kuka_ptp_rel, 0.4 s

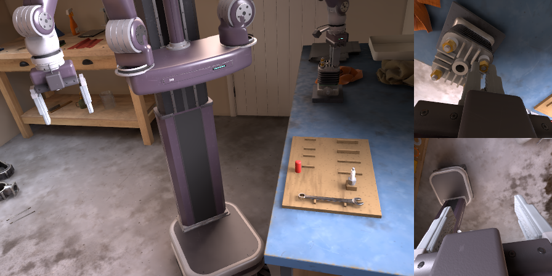R joints 42 2 25 108 0 46 -42, 300 -406 365, 0 0 -100, 0 -100 0, 94. L joints 93 44 24 80 1 33 -21, 40 633 176, 0 0 -100, 95 -31 0, 12. Torso joints 863. Base. Camera 1156 -324 706, -82 26 -51, 37 92 -13

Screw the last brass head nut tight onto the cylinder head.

L: PTP_REL {A1 0.76, A2 0.89, A3 -0.39, A4 -1.46, A5 0.31, A6 0.75, A7 -51.91}
L: GRIP(0.0)
